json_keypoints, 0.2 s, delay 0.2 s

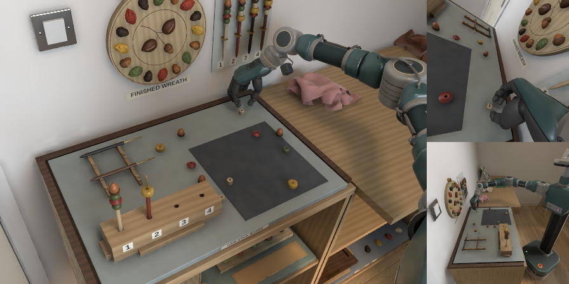R 597 -499 59, 0 0 -100, 86 51 0, 20, tips 15 30 124, 23 64 126, 6 64 125, -10 40 66, -21 39 59. Base. Camera 224 427 785, 33 -66 -67, -87 -49 5
{"arm": {"points": [597.3, -499.1, 179.0, 579.9, -509.2, 59.1, 613.8, -488.9, 59.0], "thumb": [15.0, 29.5, 124.3], "index": [23.4, 63.7, 125.7], "middle": [6.2, 64.5, 125.3], "ring": [-9.5, 40.1, 65.8], "little": [-21.2, 39.0, 59.3]}, "base": [0.0, 0.0, 0.000]}

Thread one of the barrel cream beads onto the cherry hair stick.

{"arm": {"points": [599.2, -494.5, 151.6, 585.3, -502.2, 31.6, 612.0, -486.4, 31.5], "thumb": [15.0, 34.5, 124.3], "index": [23.4, 57.7, 125.7], "middle": [6.1, 59.5, 125.3], "ring": [-9.6, 40.3, 65.7], "little": [-21.2, 39.0, 59.4]}, "base": [0.0, -0.2, 0.000]}
